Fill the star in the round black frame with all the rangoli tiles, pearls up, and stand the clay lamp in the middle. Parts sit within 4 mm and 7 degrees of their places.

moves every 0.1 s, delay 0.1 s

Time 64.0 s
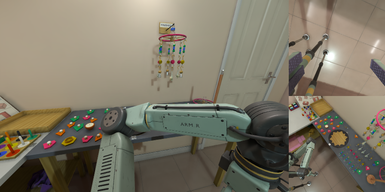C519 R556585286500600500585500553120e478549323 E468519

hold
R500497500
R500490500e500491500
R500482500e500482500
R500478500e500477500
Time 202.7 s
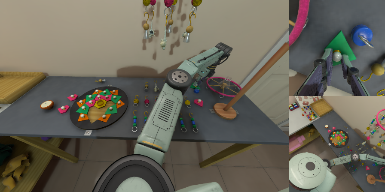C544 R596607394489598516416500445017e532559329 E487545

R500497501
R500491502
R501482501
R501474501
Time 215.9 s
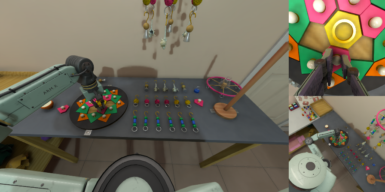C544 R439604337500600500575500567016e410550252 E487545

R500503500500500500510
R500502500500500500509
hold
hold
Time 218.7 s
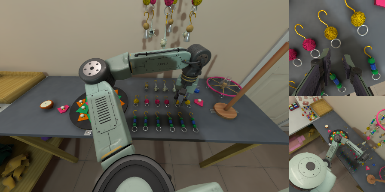C544 R550596339499600499586500449025e459547325 E487545

R557500510501518499500e555502517
R556500514501518499500e555502513
R553500517500518499500e553504509
R544502524500518500500
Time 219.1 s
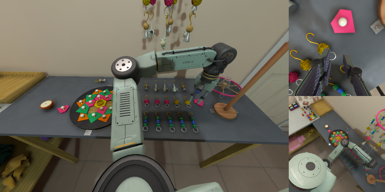C544 R575596344500600500569500428025e483548333 E487545

R533505528501517499500e536503502
R518508521501514499500e518501500
R505509512501511499500
R499507505501507499500
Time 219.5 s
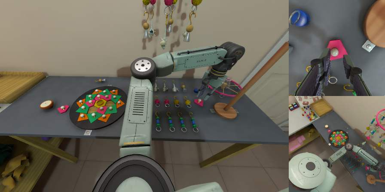C544 R587598353499600499551500414025e499550334 E487545

hold
R500500501
R500500501
R500502501
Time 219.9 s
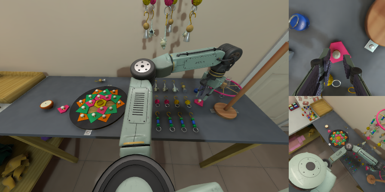C544 R587599353500600500547500412025e499551334 E487545

R499509500
R499517500
R500518500
R500513501
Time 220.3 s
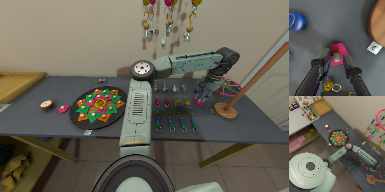C544 R587604353500600500547500412025e499553335 E487545

R500506500
hold
R500500500
R500500500500500500475
hold
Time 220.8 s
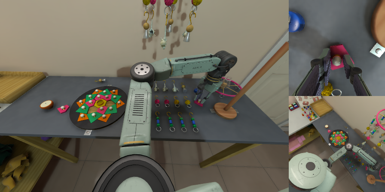C544 R587607354500600500547500412025e498555335 E487545

hold
hold
hold
hold
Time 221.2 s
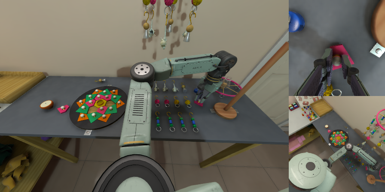C544 R587607354500600500547500412017e498555335 E487545

R500499500
R500493500
R500486500e501489497
R500478500
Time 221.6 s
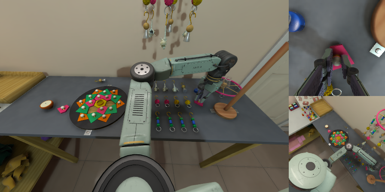C544 R587606354500600500547500412016e498554335 E487545

R500474500
R499477498500497500500
R495485495500494500500
R486490483500491500500
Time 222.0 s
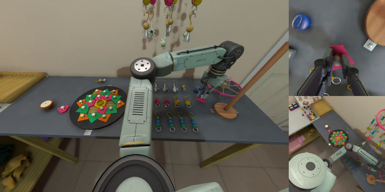C544 R586596353500600500549500413016e499549334 E487545

R475495472500488500500e471490496
R464497465500487500500e460489494
R458499465499487500500e455491492
R453501469498487500500e452493489
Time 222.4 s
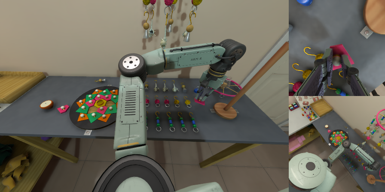C544 R577593343501600501562501421016e487545332 E487545

R450501474498486501500e449494485
R448500480499487501500
R446500484499487501500
R444500488499487501500
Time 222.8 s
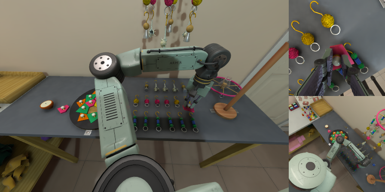C544 R556593332501600501576500435016e466543326 E487545

R443500492499486500500e447503470
R444500496499487500500e449503466
R444500499499487501500
R443501503499487501500
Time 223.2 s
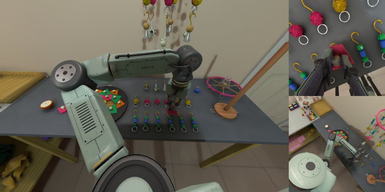C544 R532593328501600501587499451016e443544314 E487545

R443501505500487501500
R444500507500487501500e464510459
R444500509500486501500e468510459
R444500512500486500500e473511461
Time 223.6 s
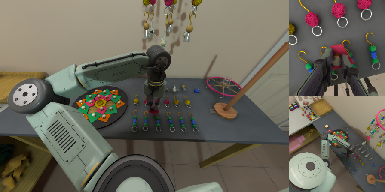C544 R508593330500600500595500469016e425549297 E487545

R445500513500487500500e478507462
R445500514500487501500e484493459
R446500515500487501500e489491463
R446499517500487501500e491497471
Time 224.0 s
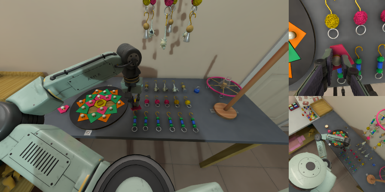C544 R484594335501600500599499489016e415552280 E487545

R446500518500487501500e492505479
R446500519500487501500e494505484
R448503519501487501500e495505487
R455510518501486500500e496507492
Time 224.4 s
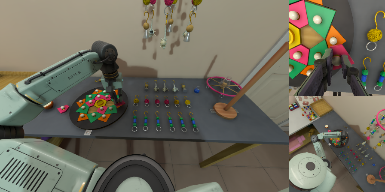C544 R461593342500600499600500508016e412552270 E487545

R465517514500487500500e496509495
R481519508500489501500
R494516503501492501500
R501509501501496501500
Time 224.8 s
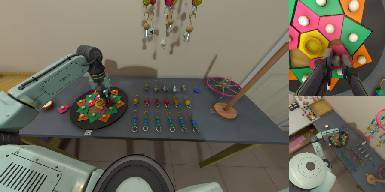C544 R446599348501600499596499526016e410556267 E487545

hold
hold
R500500500
hold
R499503500500501500500
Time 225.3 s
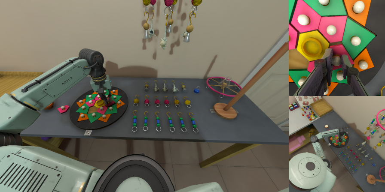C544 R446602348500600500595500530016e410557267 E487545

R499507501500502500500
R499508501
R500508500
R500506500
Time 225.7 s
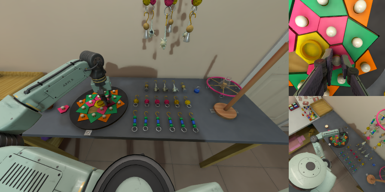C544 R446604349500600500596500528016e409558267 E487545

R500504500500500500510
R500501500500500500509
hold
hold
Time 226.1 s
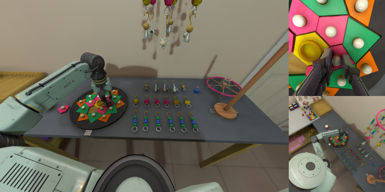C544 R446606349500600500596500528023e409559267 E487545

R500499500
R500494500
R498487500500501500500
R488480498500506500500
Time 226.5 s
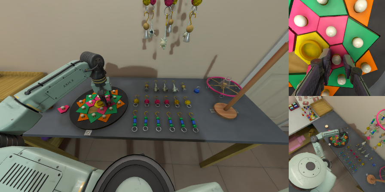C544 R446604349500600500596500528025e409559267 E487545

R474476496500512500500e500490488
R459483494500515500500e501483480
R450493493500515500500e499490478
R445499492500515500500e497502481
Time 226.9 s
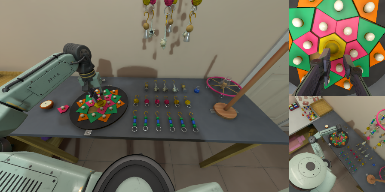C544 R433596347500600500599500511025e410554262 E487545

R443500492500516500500e496508485
R444501492500516501500e498504489
R445501492500515501500e501493489
R445501491500515501500e501494493
